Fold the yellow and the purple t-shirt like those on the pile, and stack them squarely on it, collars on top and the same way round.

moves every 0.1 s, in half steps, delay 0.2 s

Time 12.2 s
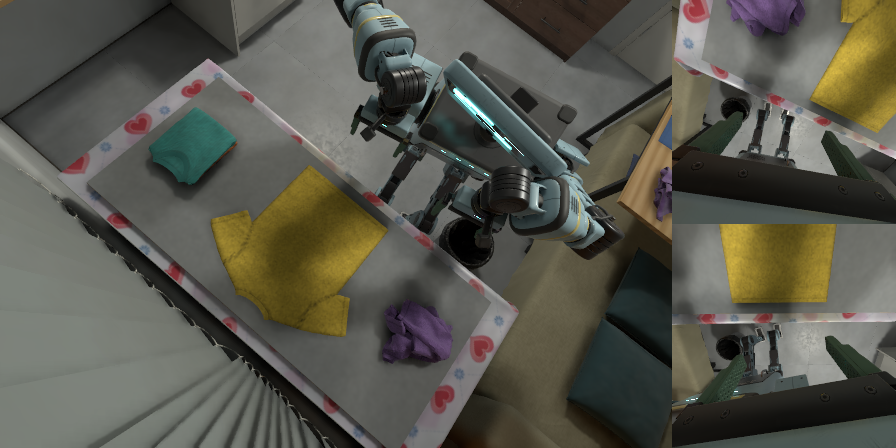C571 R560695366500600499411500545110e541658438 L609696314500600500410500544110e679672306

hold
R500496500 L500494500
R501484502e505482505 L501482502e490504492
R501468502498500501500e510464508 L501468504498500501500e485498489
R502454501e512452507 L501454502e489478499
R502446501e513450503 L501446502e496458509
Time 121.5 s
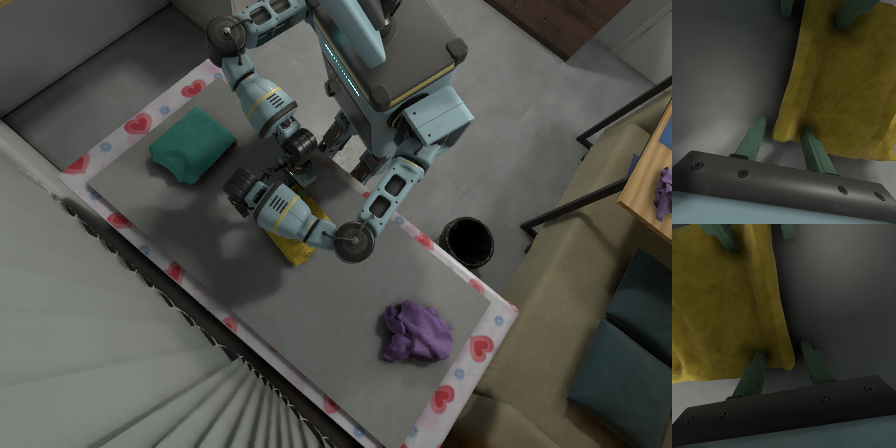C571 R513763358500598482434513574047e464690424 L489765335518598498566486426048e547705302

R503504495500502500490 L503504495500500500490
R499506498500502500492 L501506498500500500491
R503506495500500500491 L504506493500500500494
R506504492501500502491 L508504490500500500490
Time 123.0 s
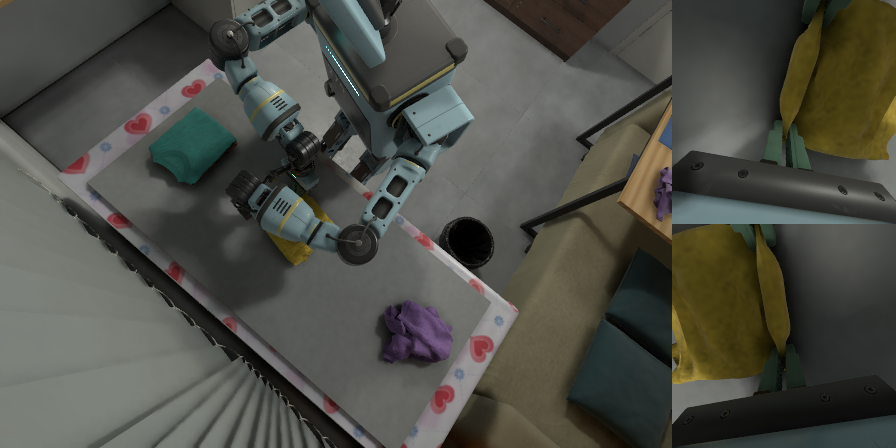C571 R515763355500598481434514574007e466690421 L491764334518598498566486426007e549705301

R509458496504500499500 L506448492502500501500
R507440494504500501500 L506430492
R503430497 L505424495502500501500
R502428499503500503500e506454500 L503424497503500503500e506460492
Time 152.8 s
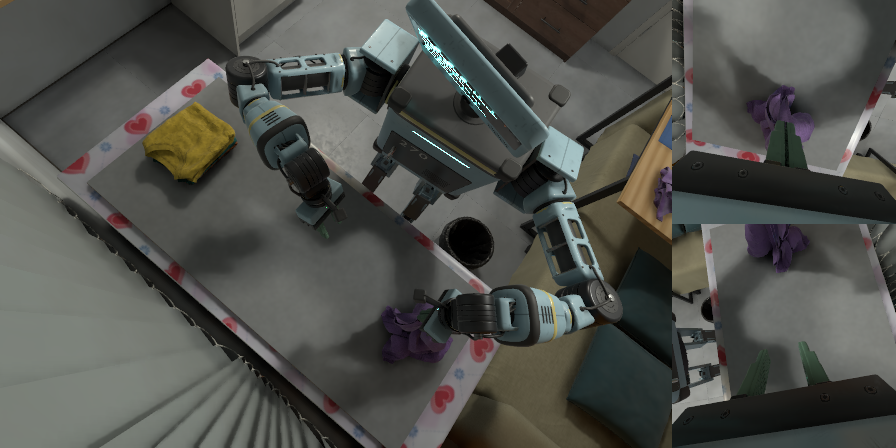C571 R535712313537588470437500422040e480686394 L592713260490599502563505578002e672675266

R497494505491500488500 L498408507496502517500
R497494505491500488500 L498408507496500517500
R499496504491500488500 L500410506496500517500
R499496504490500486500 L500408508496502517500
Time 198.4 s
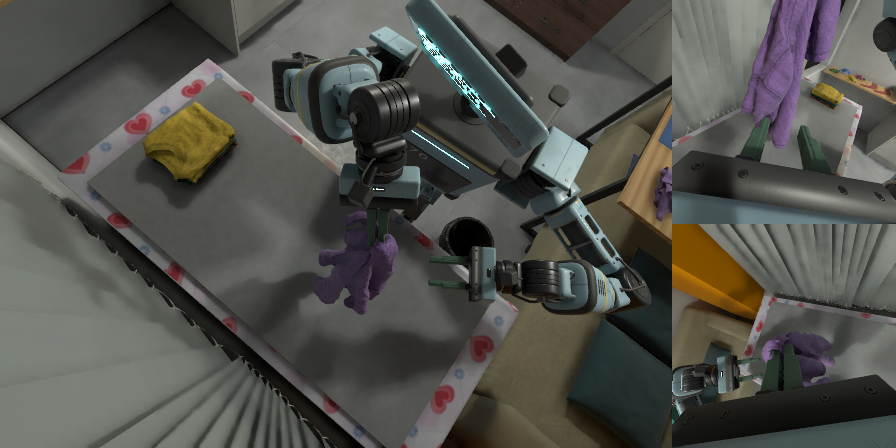C571 R543636286516579440405528511003e509648366 L585684282408537511512500599040e708690276

L500500477501512504500
L497500466503520505500
L495498458504526507500
L491496457503528510500
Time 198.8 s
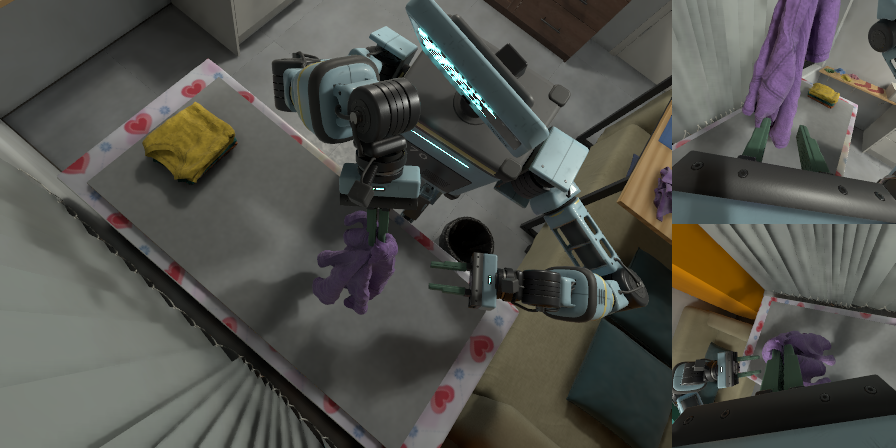C571 R543636286516579440405528511003e509648366 L585684279408535517518500598037e708691275

L488496462503528512500
L485496467503528512500
L484498471503528510500e447520481
L483498475504528509500
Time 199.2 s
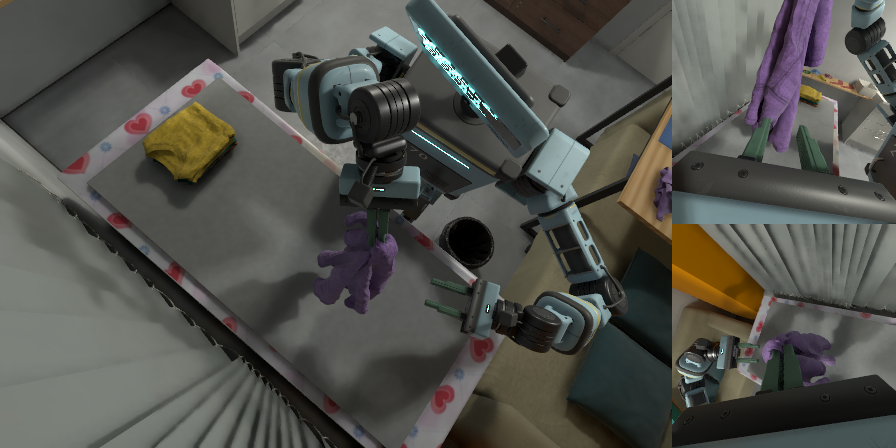C571 R543636286516579440405528511003e509648366 L583684271411528537538499593037e701698272

L482496478504526509500
L477496483504526509500
L472498487506528509500
L466498494508528508500
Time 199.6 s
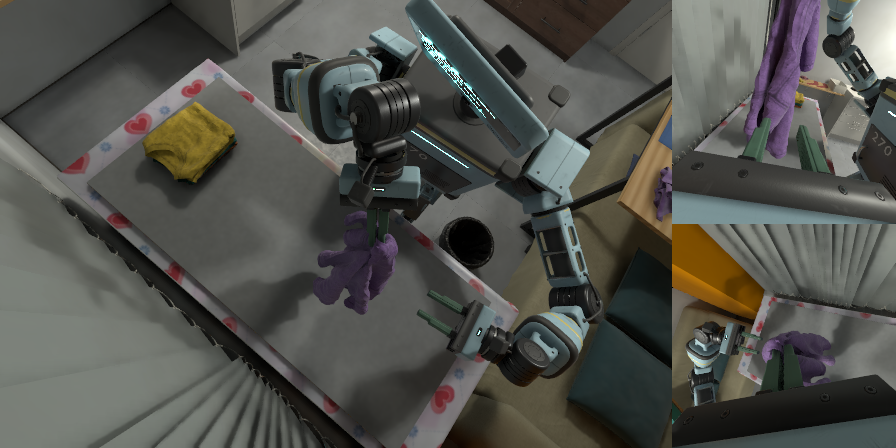C571 R543636286516579440405528511003e509648366 L579683265419520555556499583037e688702268

L461496500508528508500e407516493
L458496505506526509500e401518501
L455500510508526508500e402514505
L461498510506520507500e421502506
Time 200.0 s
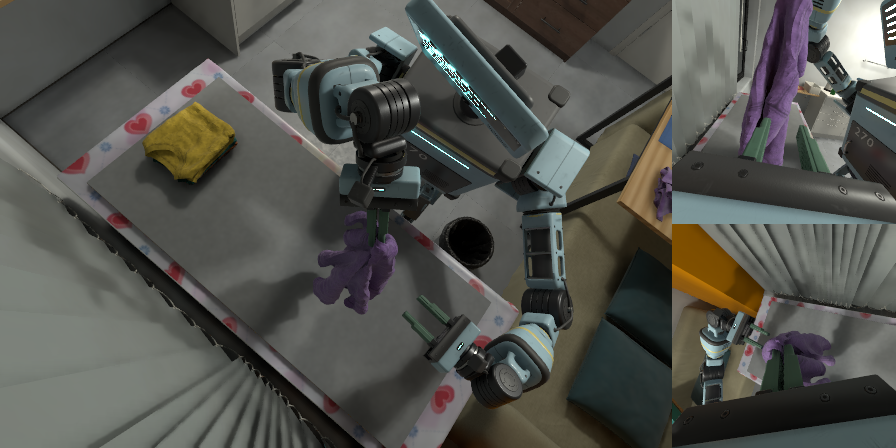C571 R543636286516579440405528511003e509648366 L572683264432511572572499569037e670705266

L471500509505514503500
L487494505502508501500
L495502503
hold
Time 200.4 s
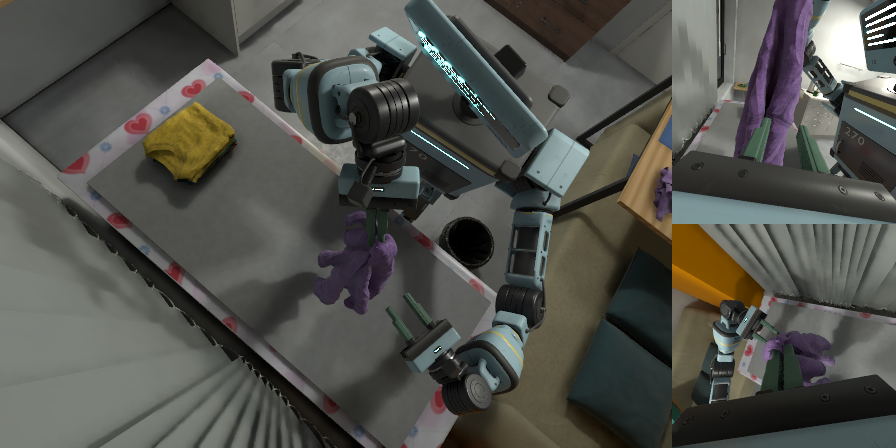C571 R543636286516579440405528511003e509648366 L565682266442506581581499558037e653706267

L500500500
hold
hold
hold
hold
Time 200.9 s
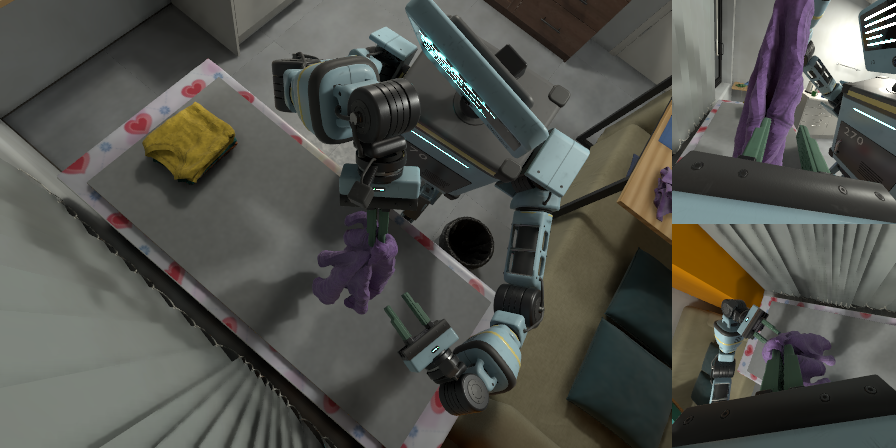C571 R543636286516579440405528511003e509648366 L564682266442506582582499558037e652706267

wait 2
L495500503501500502510
L491500506
L487502512
L483502515
L480502518
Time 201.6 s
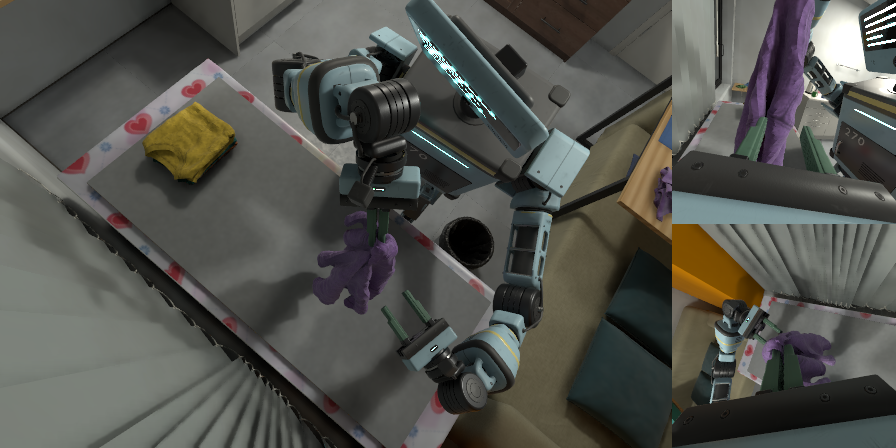C571 R543636286516579440405528511003e509648366 L563682267442505582582500558047e651706267

L482502519
L484502519
L485500521
L485500521
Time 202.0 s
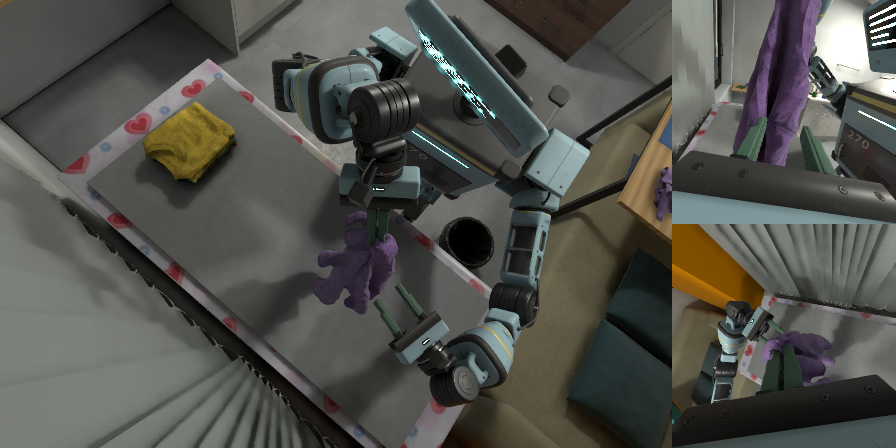C571 R543636286516579440405528511003e509648366 L560683271442505582582500558047e649707268

L487502522
L490502517
L493502512
L496500507
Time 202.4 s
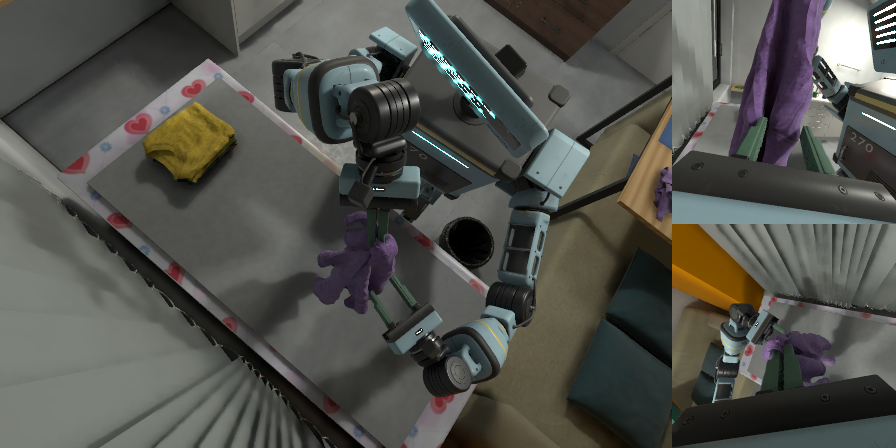C571 R543636286516579440405528511003e509648366 L556683275442505582582500558047e648709269

L499500502
hold
hold
hold
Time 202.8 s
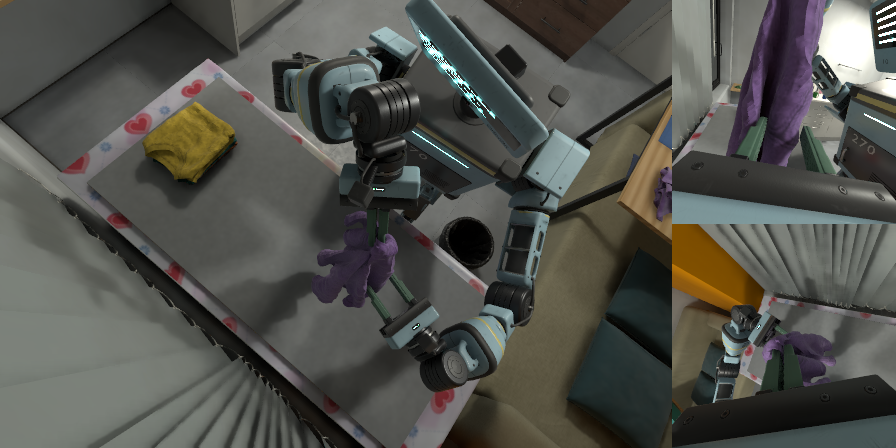C571 R543636286516579440405528511003e509648366 L555683277442505582582500558047e648710269

hold
hold
hold
hold
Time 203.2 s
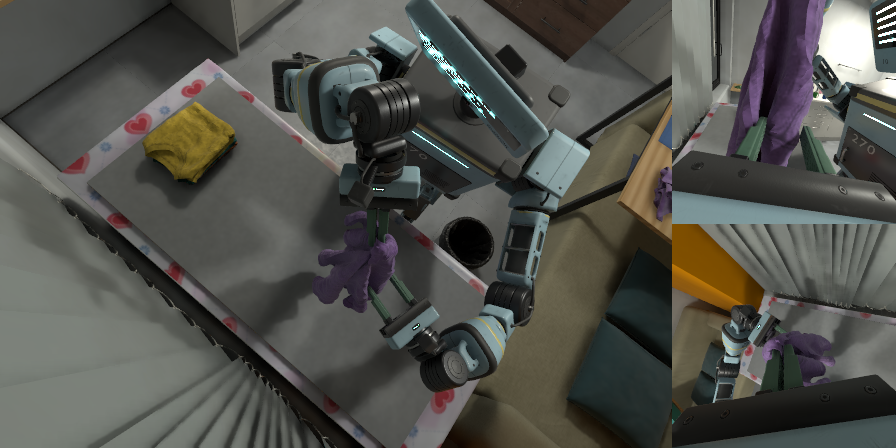C571 R543636286516579440405528511003e509648366 L555683277442505582582500558047e648710269

hold
hold
hold
hold
hold
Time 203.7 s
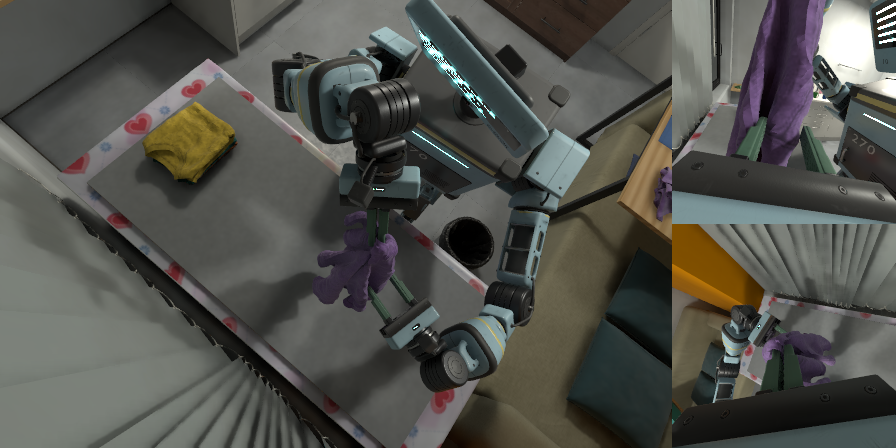C571 R543636286516579440405528511003e509648366 L555683277442505582582500558047e648710269

hold
L500500500500500500460
L498500501500500500460
L499500502500500500460
L499500502500500500490
L499500502500500500491
L496500501500500500492e501492498
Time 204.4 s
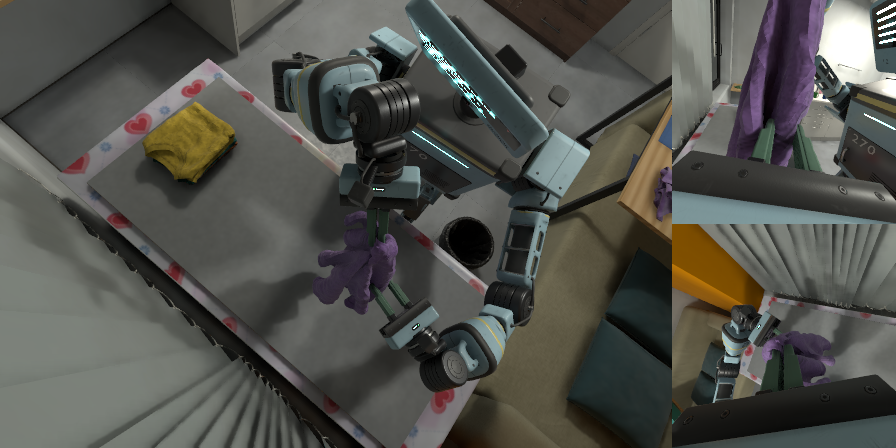C571 R543636286516579440405528511003e509648366 L555683277442505582582500558017e648710269

L497500503500500500493e501492498
hold
L499502502
L498502501500500500495
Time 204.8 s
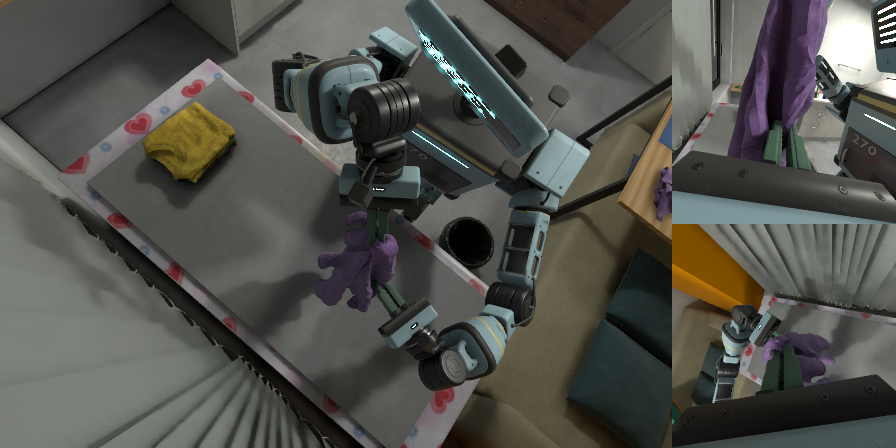C571 R543636286516579440405528511003e509648366 L555683278442505581582500558005e648709269

L498500501
hold
hold
hold
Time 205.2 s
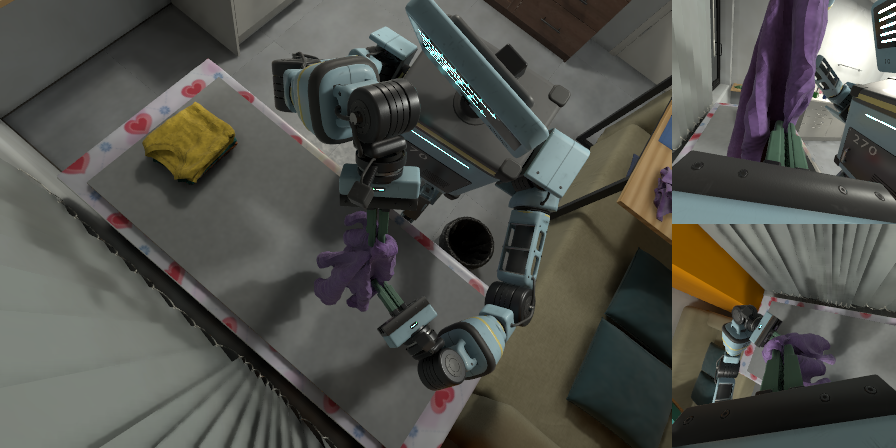C571 R543636286516579440405528511003e509648366 L554683278442505582582500558003e648709269

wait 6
R494500502501496504500 L501496498495498497500
R489500505500492508500 L506492492491496496500
R484498508499488513500 L509484485484492496500
R478498512498484517500 L510482483480490495500
R474498513497482519500 L510478483480490493500
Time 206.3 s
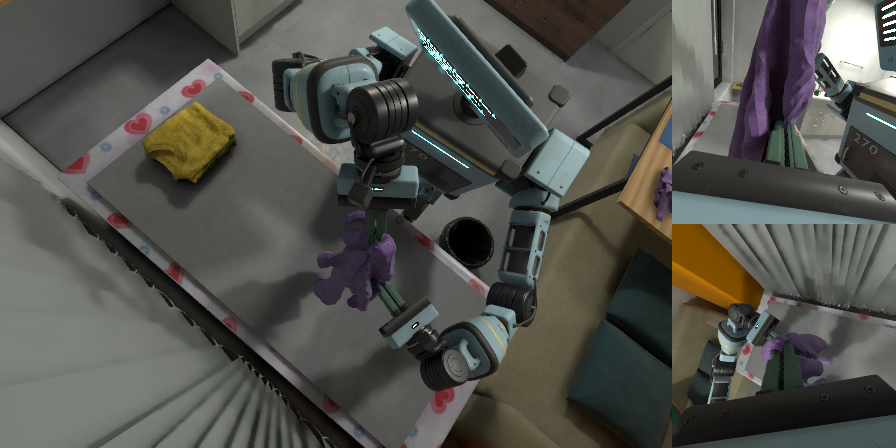C571 R542636286515579441404525508003e509647367 L555682277441508581581500559003e649707268

R472500511497482519500 L510478481480490493500
R474500511499482519500 L508478483480490493500
R476500510499482519500 L508478483480490493500
R476500510499482519500 L506478484480490493500
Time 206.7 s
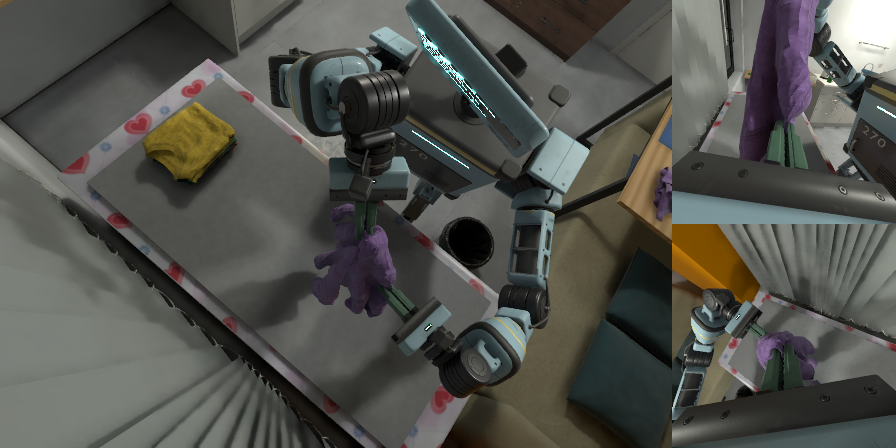C571 R537636289512580441401512496003e507648369 L557678273437522574577506564003e652700266

R474500511499482519500 L505476486480488495500
R474500511499482519500e490496517 L503476487478488495500
R474500511499482521500 L503476487478490493500
R476498510497482519500 L501476489480490493500
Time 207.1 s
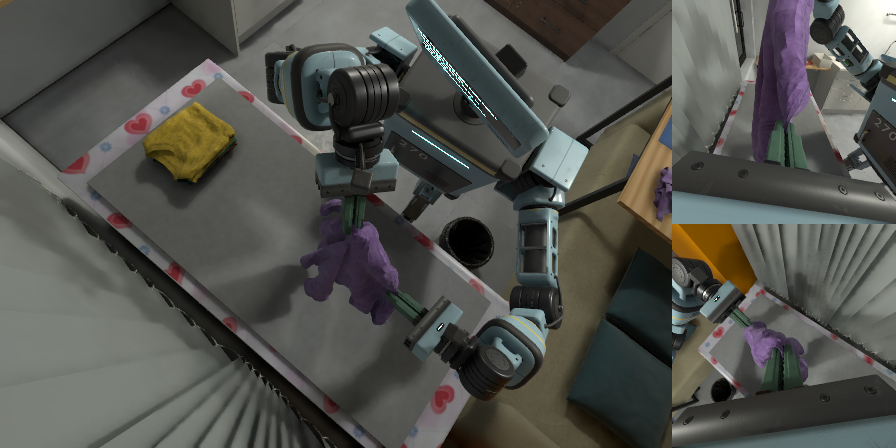C571 R531636291508581442402498482003e505648371 L558673270433536565572512568003e654692266

R476498510497482519500 L499474490480490493500
R474500511499482519500 L499474490480490493500
R474500511499482519500 L498474492480490495500
R474500511498484517500 L498474492480488495500
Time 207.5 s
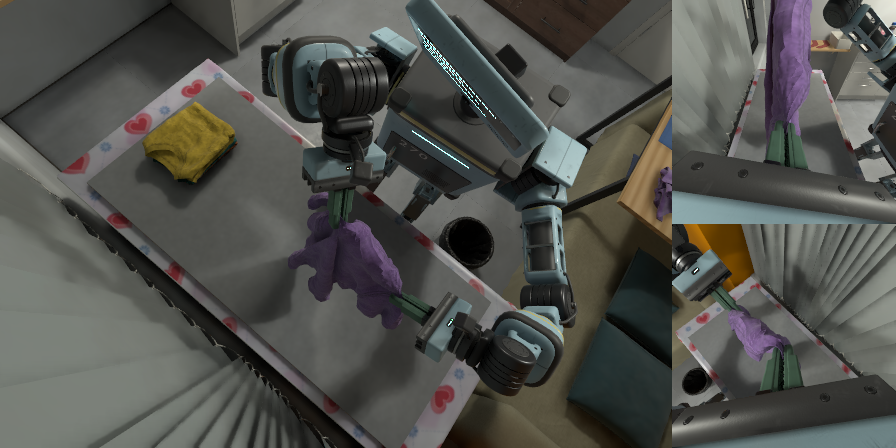C571 R526636293504581441406483469003e503648374 L559668267430549553568520571003e654684266

R476500510498484517500 L498472492478488493500
R474500511498486517500 L496470493477490491500e499450511
R474500511498486515500 L492470494477490491500
R476500510499486513500 L491472496478488493500
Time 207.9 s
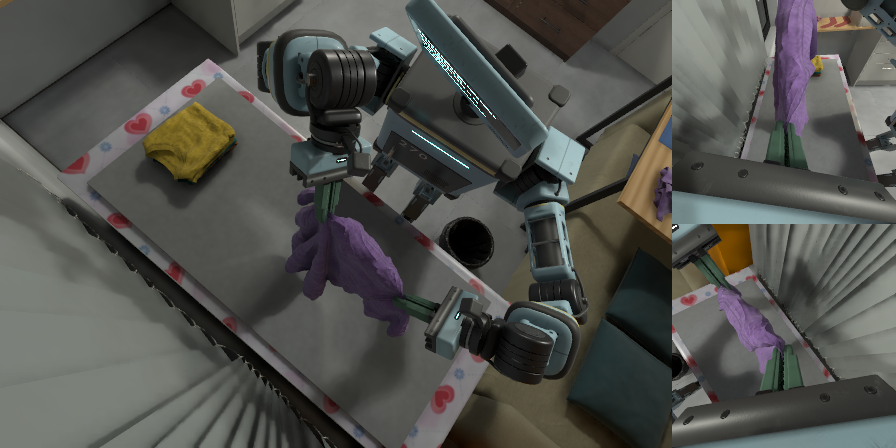C571 R521636295501580441414470458003e500648376 L558662265429559539563528573003e654676267

R474502511500486515500 L491470498476488494500
R475502508500486515500 L491470498476488494500
R475502508498486515500 L489466499478488493500
R474504511497488513500 L485468500478488493500
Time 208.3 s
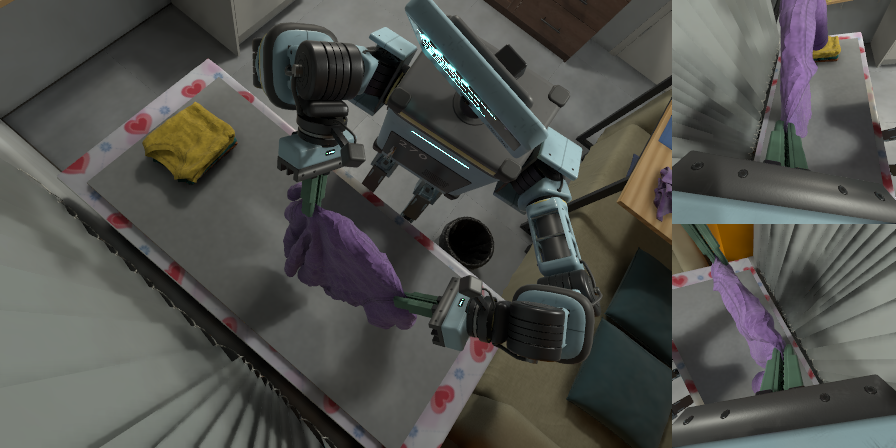C571 R515636298498580440423461450003e498650379 L557656264431569522559537572003e653666269

R472504511499488513500 L484468502477488491500
R474504511500486515500 L484466502475488492500
R474504511498486515500 L485464504476488494500
R476504510498488515500 L485466504478488493500
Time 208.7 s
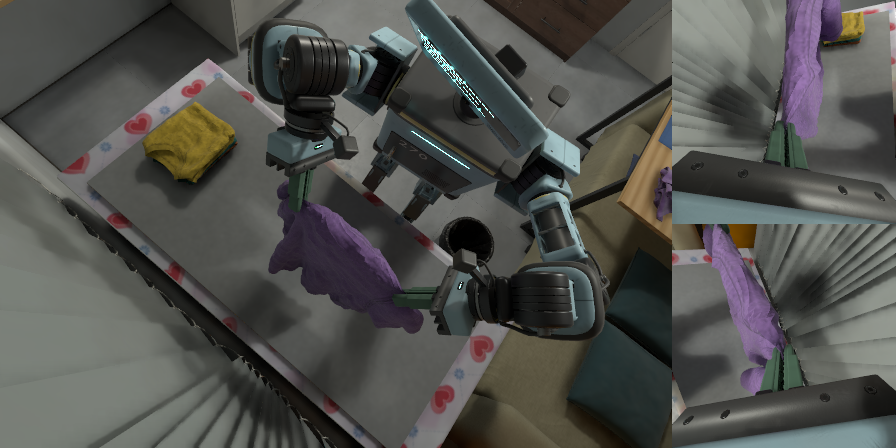C571 R510637300496579439432453444003e495652381 L554649264433574504555546570003e649656274

R475504508499488513500 L483466505478490493500
R479504507499488511500 L485470504482492494500
R483504506500492508500 L488478503486492495500
L494488502
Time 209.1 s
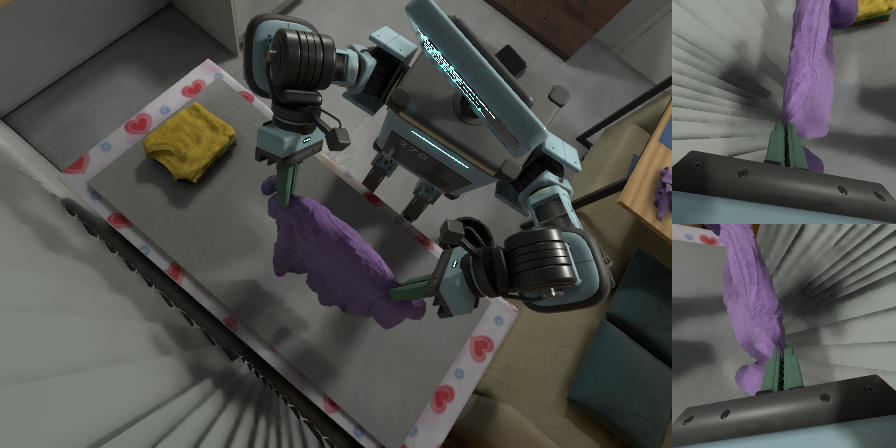C571 R504638302494578437444445438003e493653384 L550641265438577486552555565003e643648280

R498500501501500502500
hold
hold
hold
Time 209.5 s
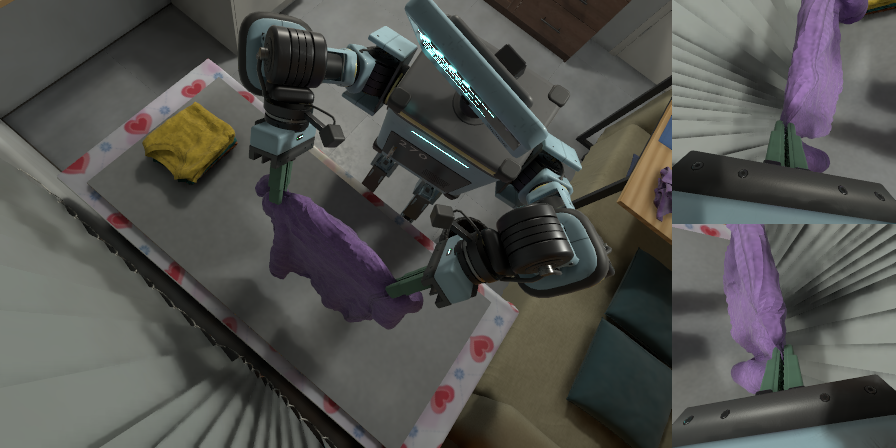C571 R502638303493577437448443436003e492654385 L548638266440577479551557564003e641644283

hold
hold
hold
hold
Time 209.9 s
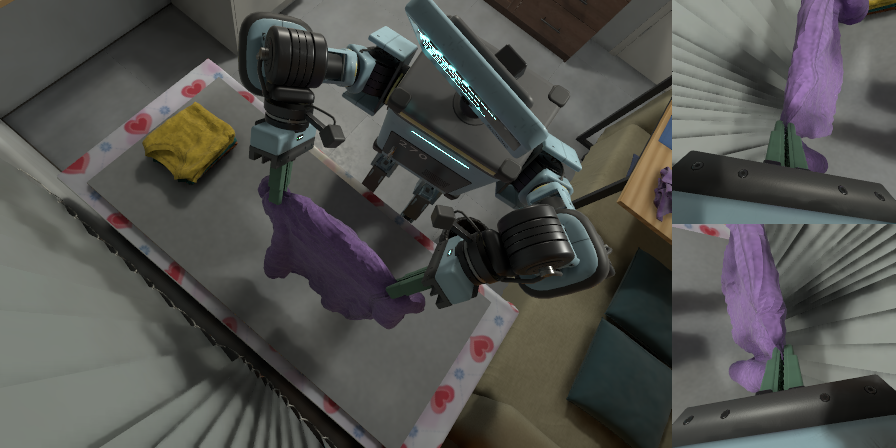C571 R502638303493577437448443436003e492654386 L548638266440577479551557564003e641644283

hold
hold
hold
hold
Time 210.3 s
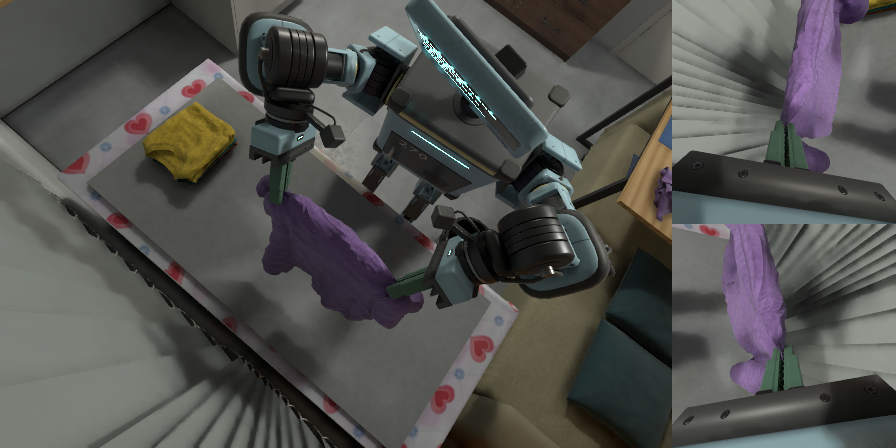C571 R502638303493577437448443436003e492654385 L549638265440577479551557564003e641644283

hold
hold
hold
hold
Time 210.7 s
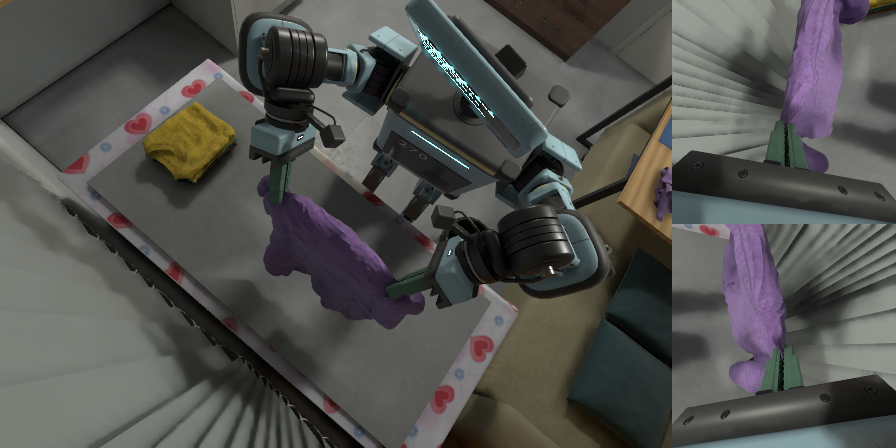C571 R502638303493577437448443436003e492654385 L549638265440577479551557564003e641644283

hold
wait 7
B499500499
B491498495
B476496487
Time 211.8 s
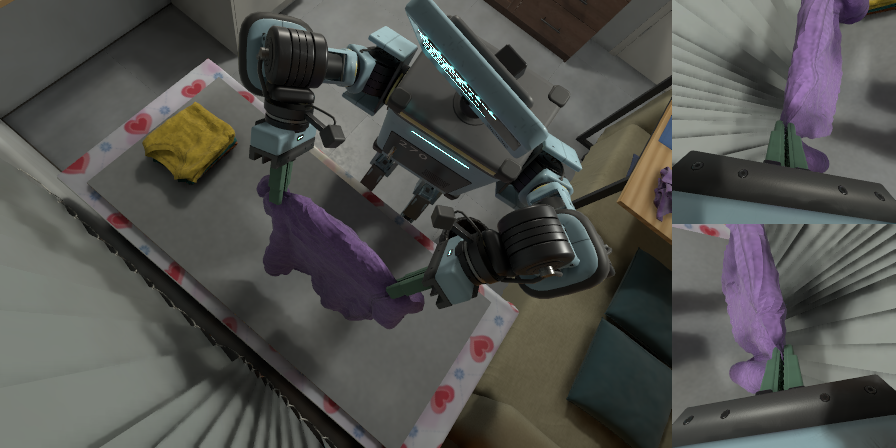C571 R502638303493577437448443436003e492654385 L549638266440577479551557564003e641644283

L502496508498500501500 B460493478
L507492519 B452492473
B451492473
L502500499 B459493478
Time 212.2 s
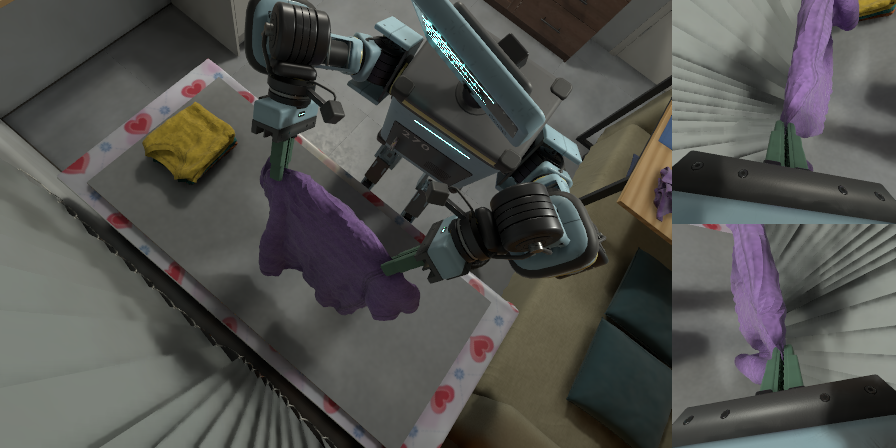C571 R502639318490577438445443438003e495654398 L547639279439577482554557562003e640645291

B473496485
hold
hold
hold
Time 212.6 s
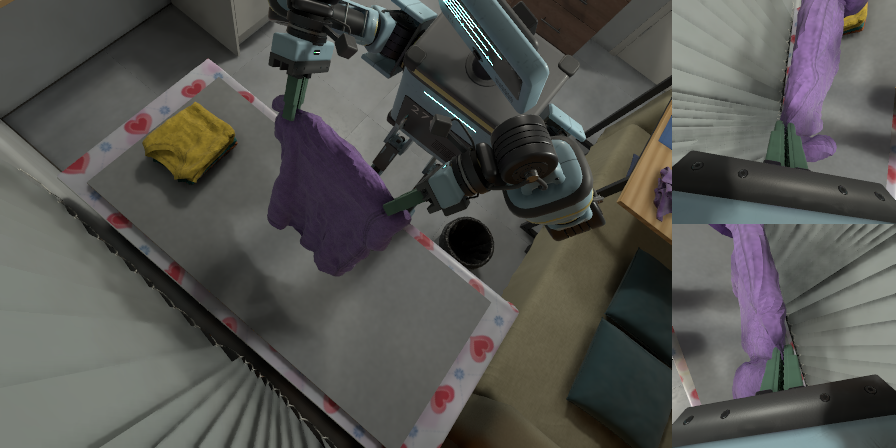C571 R506638342486577438442443442003e503654423 L548638300438577485557558558003e641645306

hold
hold
hold
hold
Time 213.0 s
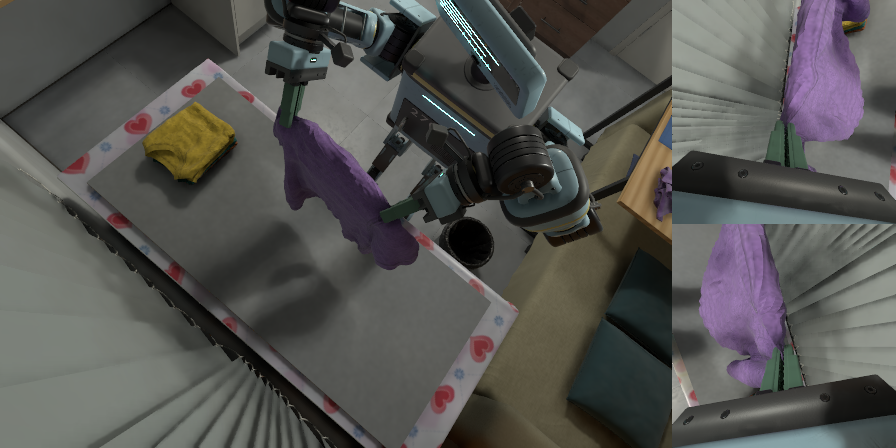C571 R505638339486577438442443442003e503654423 L547638297438577486558557558003e641645306

hold
hold
hold
hold
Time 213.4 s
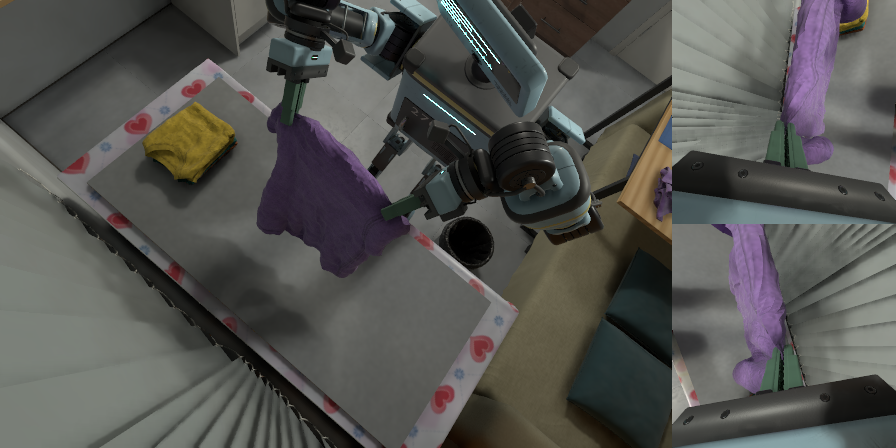C571 R505638339486577438442443442003e503654423 L547638298438577485558557558003e641645306

hold
hold
hold
L500500500
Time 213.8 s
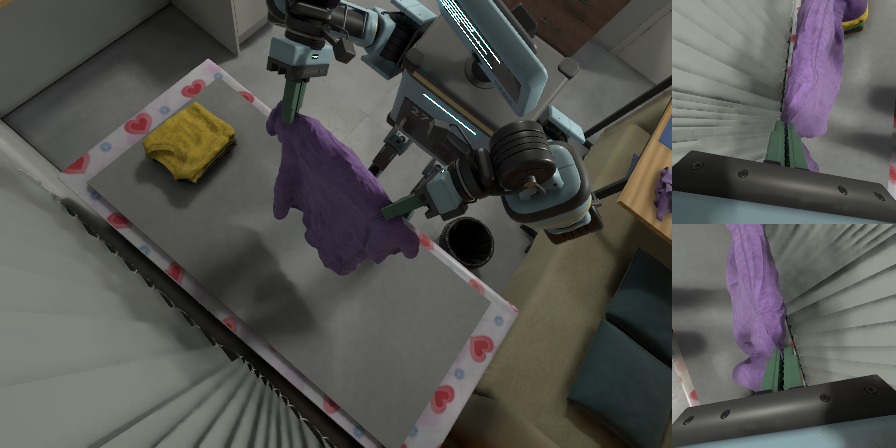C571 R505638340486577438442443442003e504654423 L548638298438577485558558558003e641645306

R499500498 L499500498
R500500484499500502500 L502500485499498502500
R499500465497498503500 L505500470495498503500
R499502442493496506500 L507502449493496506500
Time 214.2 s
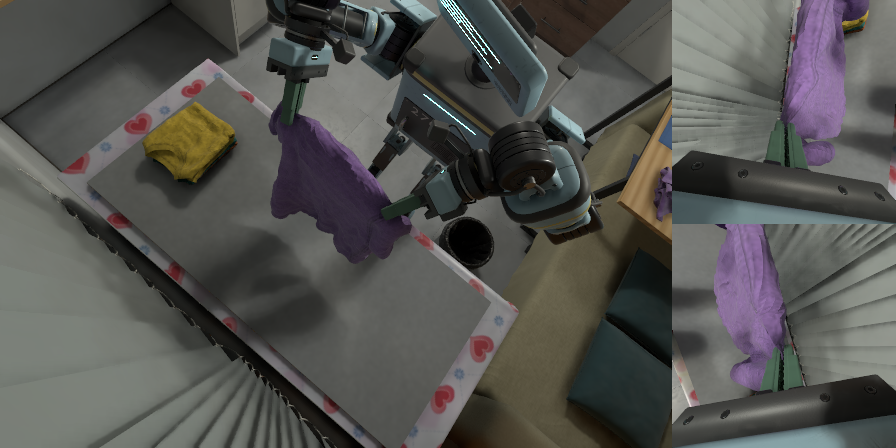C571 R505638339486577438442443442003e504654423 L547638298438577485557558558003e641645306

R500504428492496508500 L508504436493496506500
R497506424492496508500 L505506431492496508500
R495506425490494509500 L503508431490496509500
R492508428490494509500 L499510434490494509500
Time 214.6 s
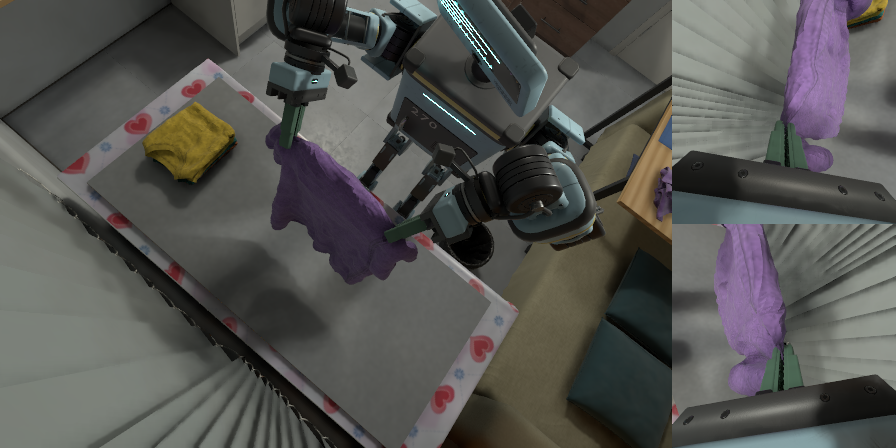C571 R505639326484574434446438443003e506654416 L549639286435573480553563557003e643647303

R488510431490496509500 L496512437492494508500
R484512432490496509500 L490512438491496506500
R481514435489496507500 L488514439489496507500
R476514440491496506500 L483514444490496509500e500512494
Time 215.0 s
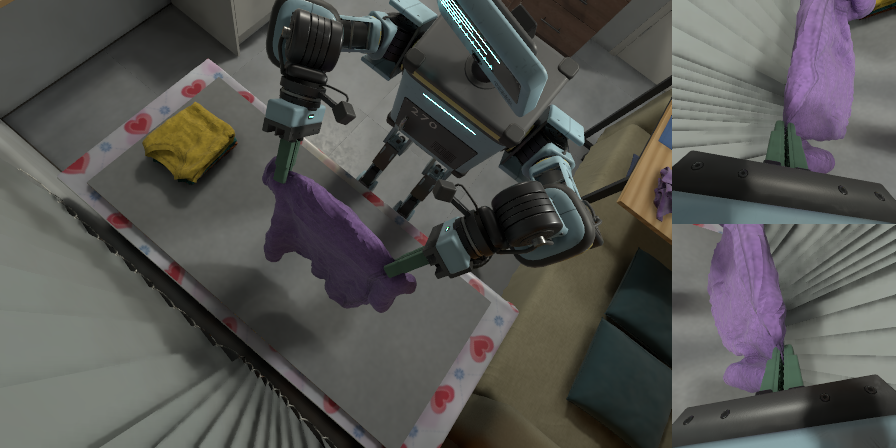C571 R503641311483568429452431446003e510655408 L548641272432568473547569554003e645651300

R473514443490496509500 L478516446490494509500
R469516446490496509500e513506480 L472516449490496509500
R464518449488496509500e509510479 L467518453490496509500
R461518452487498512500 L465520453488498511500
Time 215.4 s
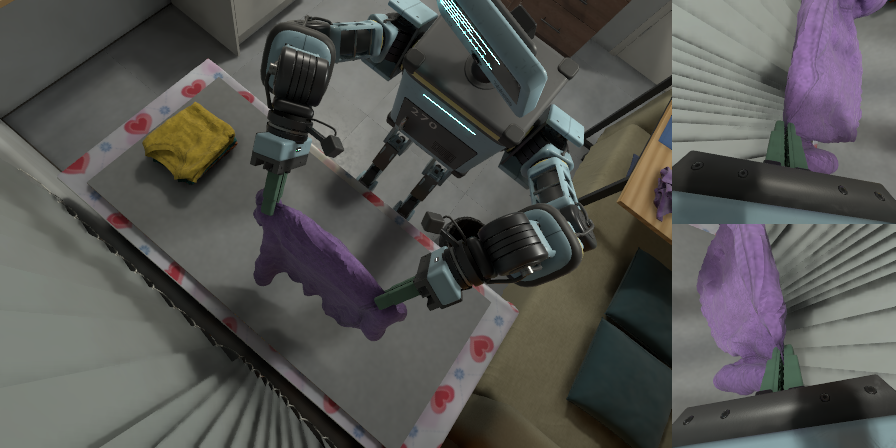C571 R498644298482562424458425449003e514658400 L544645260429562467542575551003e644654299

R461528452487500512500 L463528454488498511500
R463524452486500510500 L463526452487500512500
R461532452486500510500 L463530452486500510500
R461536452486502510500 L462534450486500510500
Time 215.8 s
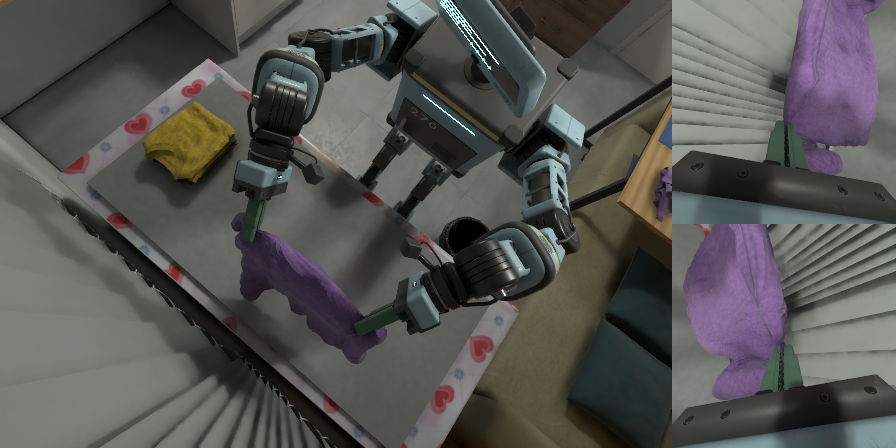C571 R490649287478553418465418455003e516661395 L536650250425553461535582545003e639658299

R461536454486502510500 L461536454487500512500
R472530462490500509500 L469530460488498509500
R479524474494500508500 L478522471491498506500
R491510488 L490508484
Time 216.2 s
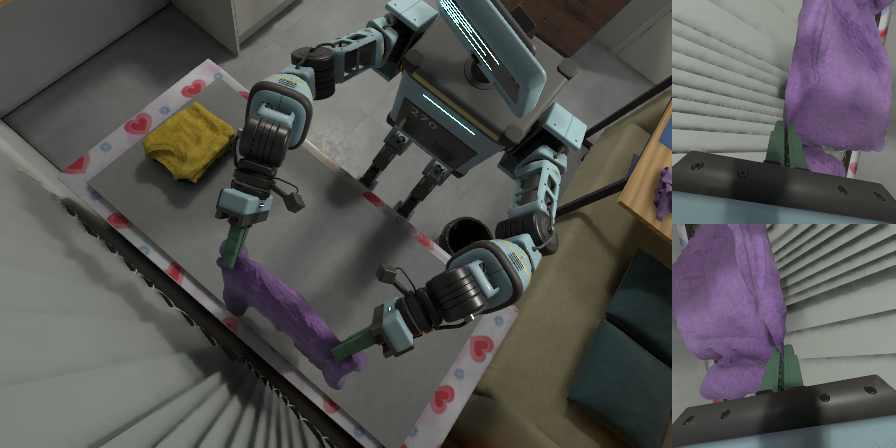C571 R481656277475544414470412464003e518667390 L528658240421544457530588536003e633665300

R495502497
R500498500498500501500 L500498500
hold
L500502500
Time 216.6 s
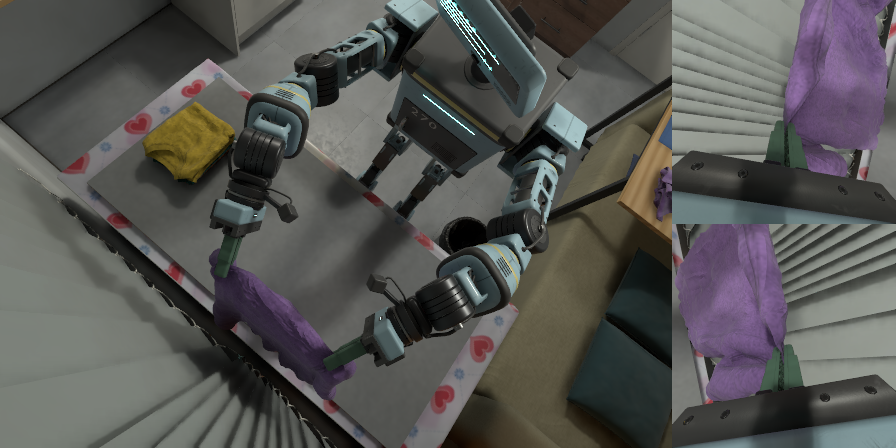C571 R479658275474541413473410466003e520668387 L526659237421541455528590534003e629666301

hold
hold
hold
hold
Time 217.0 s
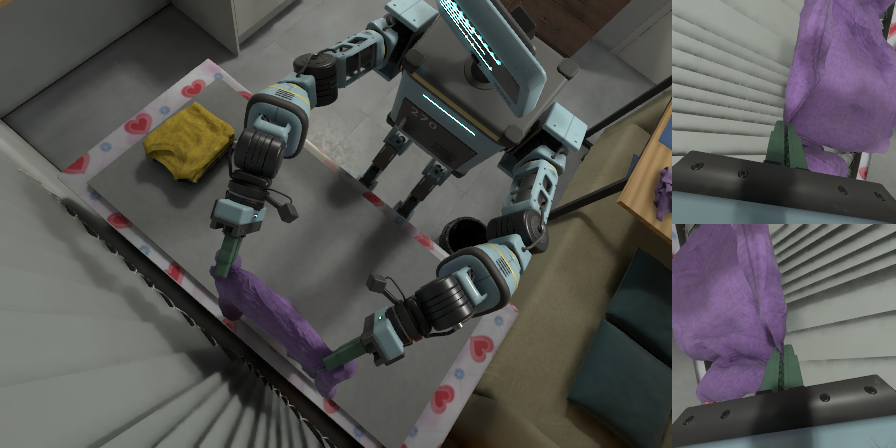C571 R479658275474541413473410466003e520669387 L526660237421541455528590534003e629667301

hold
hold
hold
hold
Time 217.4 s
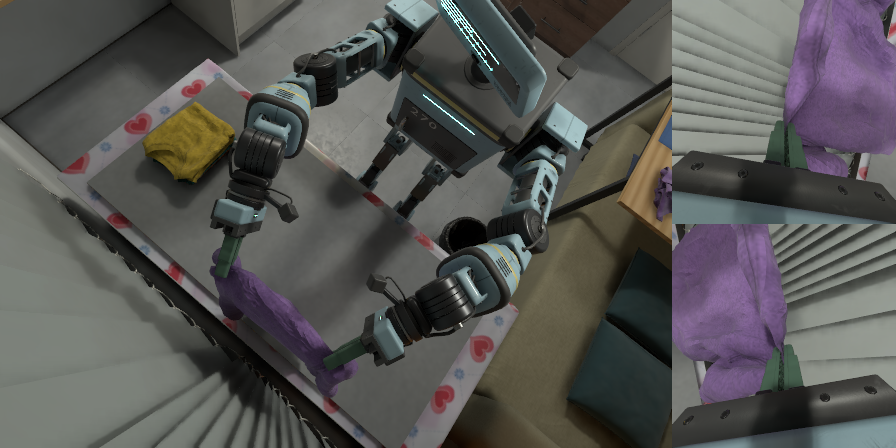C571 R479658275474541413473410466003e520669387 L526660237421541455528590534003e629667301

hold
hold
hold
hold
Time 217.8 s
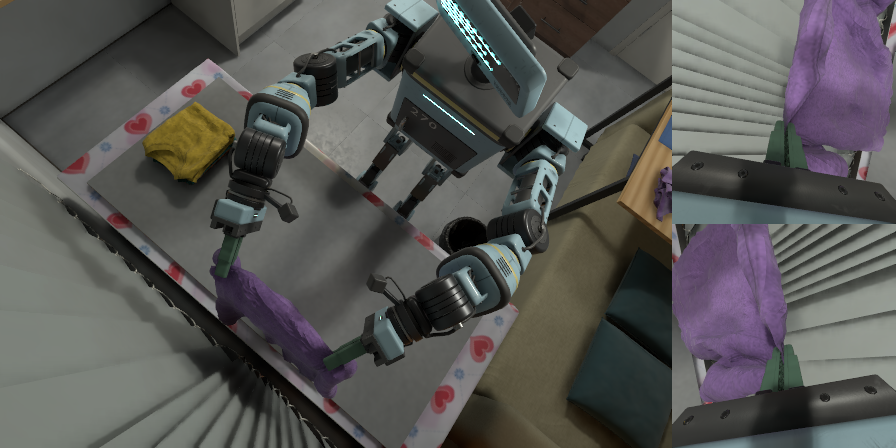C571 R479658275474541413473410466003e520669387 L526660237421541455528590534003e629667301

hold
hold
hold
hold
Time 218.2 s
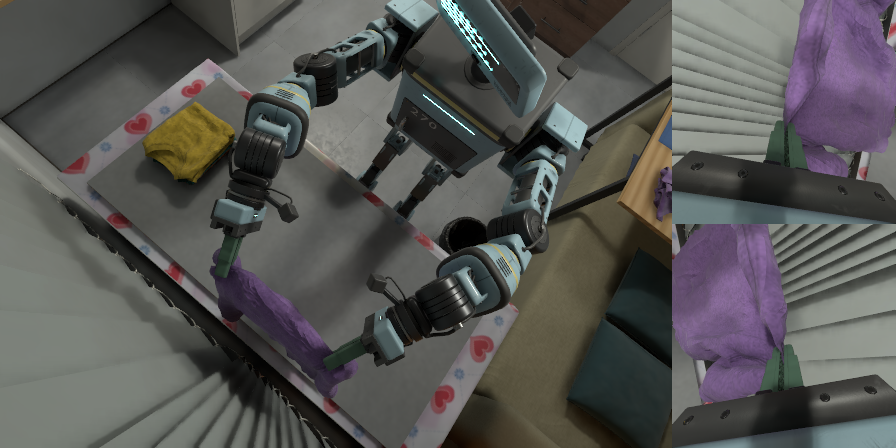C571 R479658275474541413473410466003e520669387 L526660237421541455528590534003e629667301

hold
hold
hold
hold
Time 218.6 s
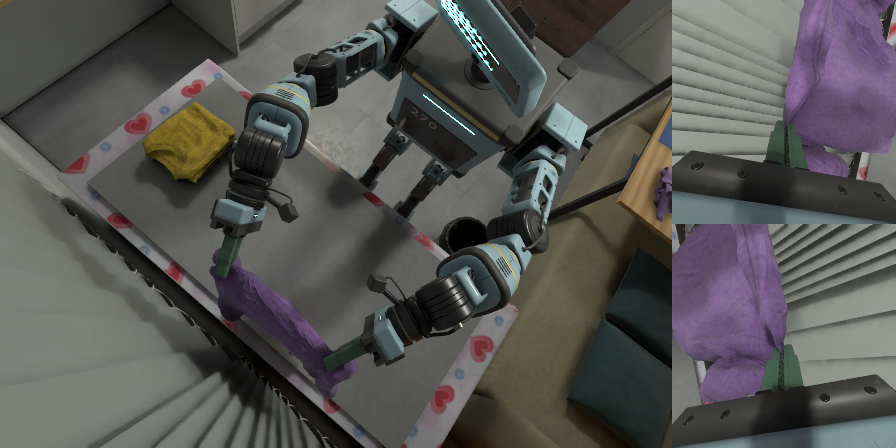C571 R479658275474541413473410466003e520669387 L526660237421541455528590534003e629667301

hold
hold
hold
hold
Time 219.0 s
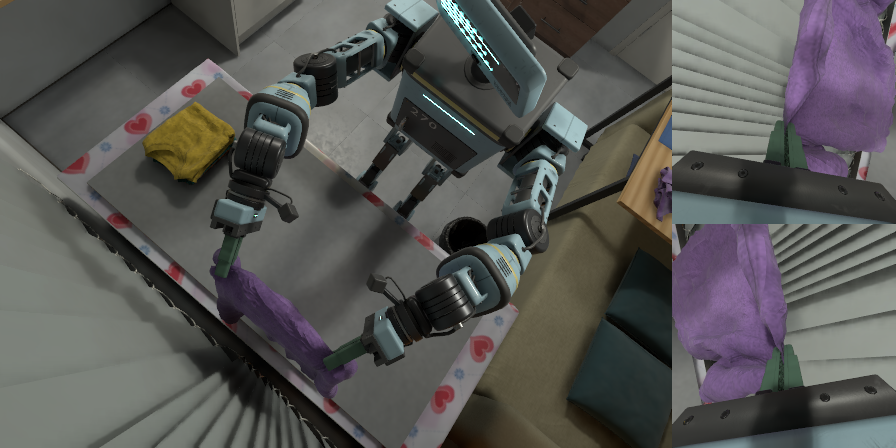C571 R479658275474541413473410466003e520669387 L526660237421541455528590534003e629667301

hold
hold
hold
hold
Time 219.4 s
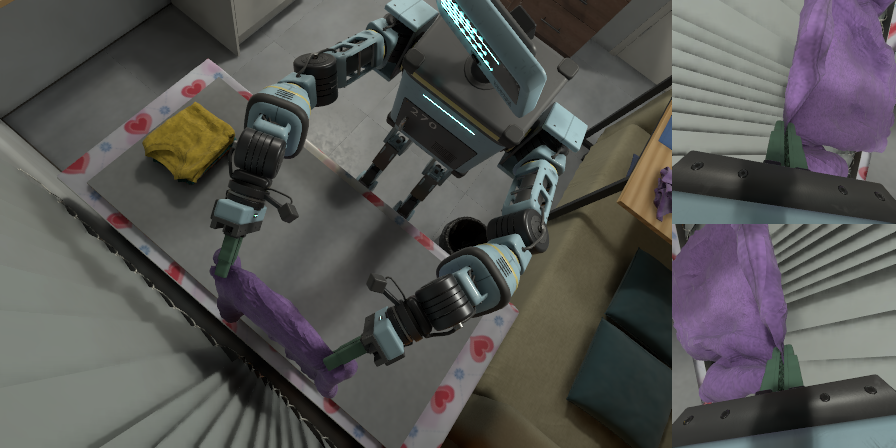C571 R479658275474541413473410466003e520669387 L526660237421541455528590534003e629667301

hold
hold
hold
hold
